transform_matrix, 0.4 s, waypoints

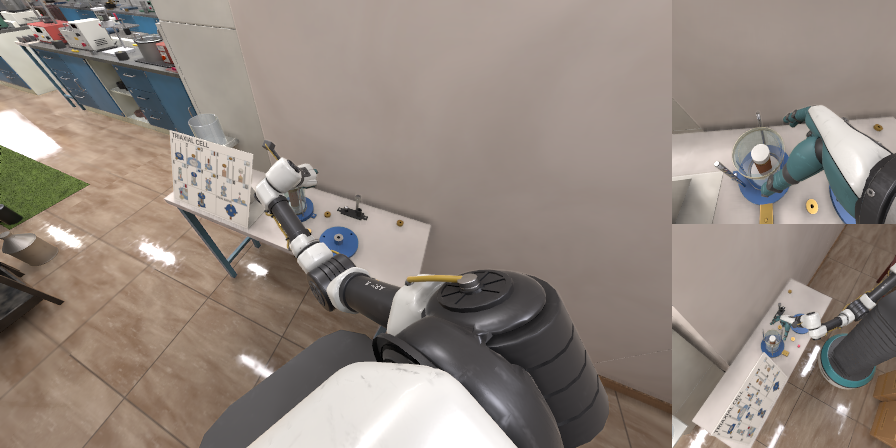R 660 -306 186, 56 6 -83, 11 -99 0, 96, tips 15 -12 123, 23 106 124, 6 107 125, -10 40 77, -21 38 77. Base. Head -35 50. Camera 59 -48 714, 52 -37 -77, -58 -81 0
matrix: 0.824 0.109 0.556 0.660 0.089 -0.994 0.063 -0.306 0.559 -0.002 -0.829 0.186; gripper: 0.096; thumb: 0.015 -0.012 0.123; index: 0.023 0.106 0.124; middle: 0.006 0.107 0.125; ring: -0.010 0.040 0.077; little: -0.021 0.038 0.077
base: 0.000 0.000 0.000
head: -0.618 0.869

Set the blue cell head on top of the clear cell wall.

matrix: 0.824 0.114 0.555 0.659 0.093 -0.993 0.066 -0.307 0.559 -0.003 -0.829 0.196; gripper: 0.088; thumb: 0.015 -0.003 0.124; index: 0.024 0.093 0.125; middle: 0.006 0.097 0.125; ring: -0.010 0.041 0.066; little: -0.021 0.039 0.060
